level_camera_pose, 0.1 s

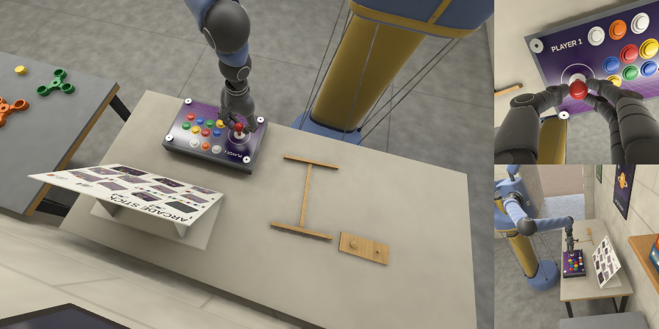R -32 648 422, 0 100 0, -81 0 59, 24, tips 0 -23 176, 15 25 178, -15 22 178. Base. Camera 765, -1 92 40, 100 1 0
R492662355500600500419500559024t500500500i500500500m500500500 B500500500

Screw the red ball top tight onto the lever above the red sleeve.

R492662355500600501452500587009t500508497i500494498m500493498
